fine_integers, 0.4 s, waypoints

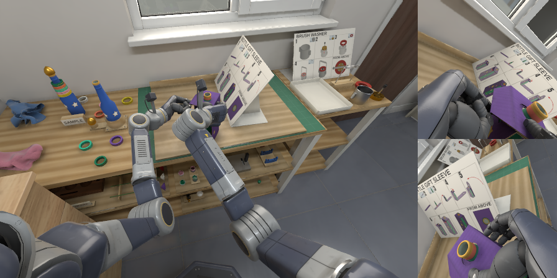R 655 77 959, 84 37 -39, 29 -92 -26, 57, tips 19 10 124, 21 82 126, 4 82 125, -12 81 121, -27 79 109. L 687 143 924, 33 -92 -23, -94 -34 0, 0, tips 21 -44 80, 17 -50 125, 6 -44 74, -10 -40 66, -22 -39 60. Base. Head 7 49. Camera 111 11 1393, 65 8 -76, 13 -99 0
65451,7652,95922,-23327,-1537,-14622,5698,1873,1017,12417,2072,8224,12577,427,8206,12527,-1242,8113,12116,-2740,7858,10943,68668,14306,92426,16573,-11681,13116,0,2144,-4375,8033,1686,-4967,12508,594,-4353,7444,-1002,-3999,6621,-2242,-3907,5963,0,0,0,1262,8557

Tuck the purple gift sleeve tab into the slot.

65452,7729,95855,-23344,-1586,-14625,5530,1500,1187,12492,2073,8173,12578,427,8124,12522,-1238,8175,12107,-2728,7924,10945,68682,14546,93481,15345,-10825,14063,20,2149,-4381,7996,1694,-4826,12491,596,-4353,7435,-980,-3957,6656,-2244,-3907,5954,-2,-1,1,1265,8557
